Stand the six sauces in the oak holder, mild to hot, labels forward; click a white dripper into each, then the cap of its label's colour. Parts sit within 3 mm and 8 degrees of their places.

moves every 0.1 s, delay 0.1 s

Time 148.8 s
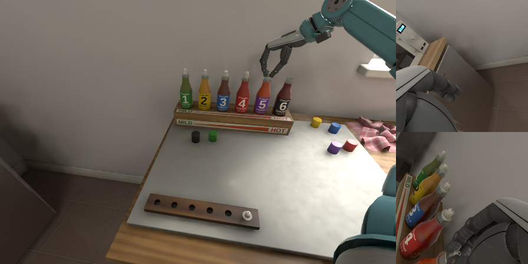C539 R559554394491599508423488562003t515537624i524554625m506556625e602533314 L378533225500600500558500419096t515512623i521394624m504394625e387535154 E464539

hold
hold
R502514502
R502508501
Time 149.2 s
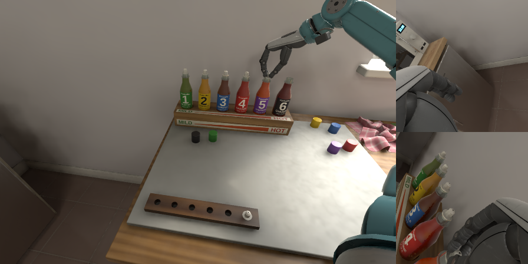C539 R559554394491599508423488562003t514537624i524554625m506556625e603533314 L378533225500600500558500419096t515512623i521394624m504394625e387535155 E464539

R502502501
R502497501
R501495501
R500495500
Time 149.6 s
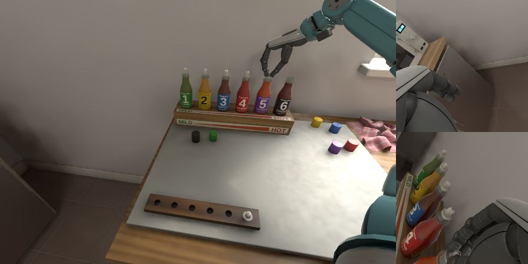C539 R560554394492600506423490563003t515537624i524554625m506556625e602532313 L379532225500600500558500419096t515512623i521394624m504394625e387535154 E464539

hold
R499497500
hold
hold
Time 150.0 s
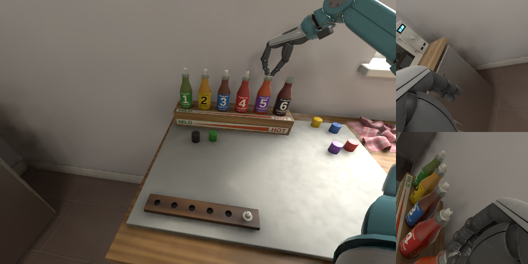C539 R560553394492600506423490563003t515537624i524554625m506556625e602531314 L379532225500600500558500419096t515512623i521394624m504394625e386535154 E464539

hold
R500502500
R500505500t501508498i499497499m500496499
Rt500503499i500499499m500499499
R500501499t500499500i500501500m500501500
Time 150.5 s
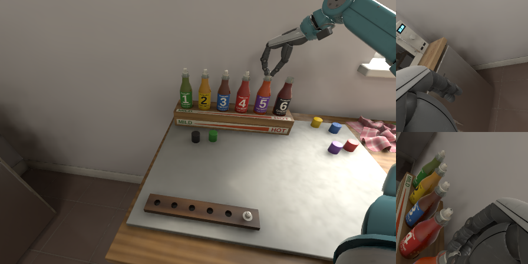C539 R560553394492599506423490563003t515537624i524554625m506556625e602532314 L379532225500600500558500419096t515512623i521394624m504394625e386535154 E464539

Rt500498500i500501500m500501500
Rt500498500i500502500m500502500
Rt500497500i500502500m500503500
Rt500495500i500507500m500506500
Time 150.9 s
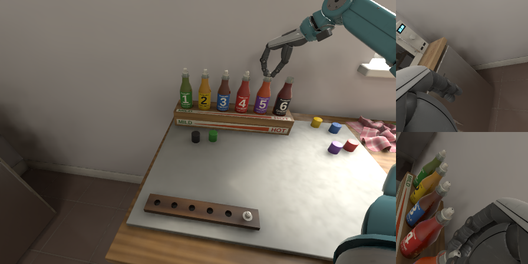C539 R560554394492599506423490563007t515535624i524556626m506558626e602532313 L379532225500600500558500419096t515512623i521394624m504394625e386535154 E464539

Rt500495500i500509500m500507500
Ri500506500m500504500
hold
R500499500t501498500i500501500m500501500
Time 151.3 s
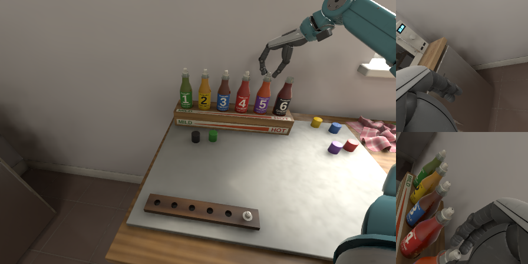C539 R560554394492599506423490563020t514530624i524565625m506565626e602532313 L379532225500600500558500419096t515512623i521394624m504394625e386535154 E464539

R500493500t501498500
R500487500
R498484496500497500500
R496485490500494500500
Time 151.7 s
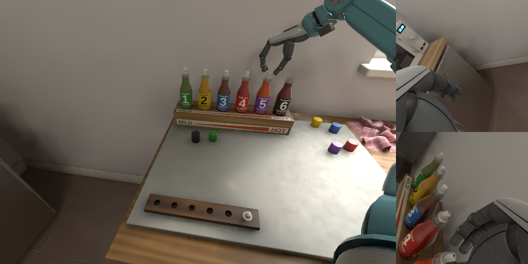C539 R560550394492599506422490562022t515528624i524565625m506566626e601531314 L379532225500600500558500419096t515512623i521394624m504394625e386535154 E464539

R493495476500488500500
R489507463500483500500
R486515454500479500500
R483520450499476500500
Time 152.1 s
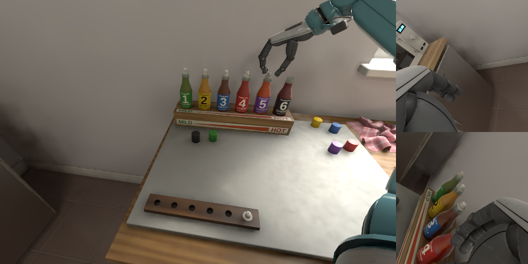C539 R556550382491599505412490546022t515528624i524565625m506566626e604533312 L379532225500600500558500419096t515512623i521394624m504394625e386535154 E464539

R483522448499474500500
R483524448499473500500
R483524449499473501500
R483525449499472501500
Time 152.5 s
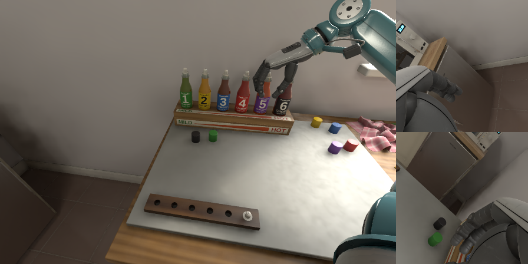C539 R550558363491600502402491516022t515528624i524565625m506566626e610543306 L379532225500600500558500419096t515512623i521394624m504394625e386535154 E464539

R484525449499472500500
R484525449499472500500e506508492
R483526449499472500500e504504494
R483526449499472500500e502504496
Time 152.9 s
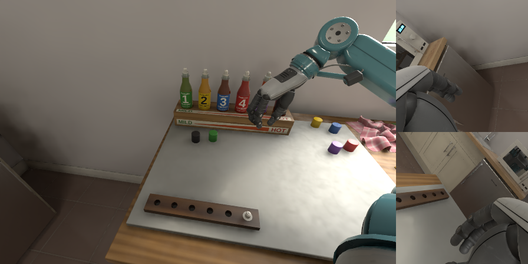C539 R542569339491600498404491472022t515528624i524565625m506566626e613549302 L379532225500600500558500419096t515512623i521394624m504394625e386535154 E464539

R483526450499472501500
R483527450499473501500
R484528451499474500500
R484528452499475500500
